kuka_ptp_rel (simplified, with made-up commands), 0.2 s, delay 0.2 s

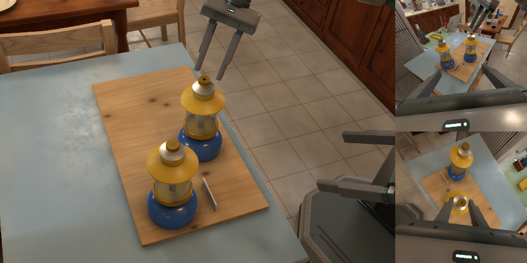R joints 88 53 -66 107 -100 90 12, 674 -298 293, 43 13 -89, 59 -79 17, 46. L joints 51 31 -24 119 -102 81 1, 612 69 302, 35 -79 -51, -90 -44 7, 128. Torso joints 717. Camera 1146 358 929, -39 -57 -73, -85 52 5

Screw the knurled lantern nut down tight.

R: PTP_REL {A1 0.82, A2 -1.44, A3 -0.45, A4 -3.12, A5 2.15, A6 2.17, A7 -8.97}
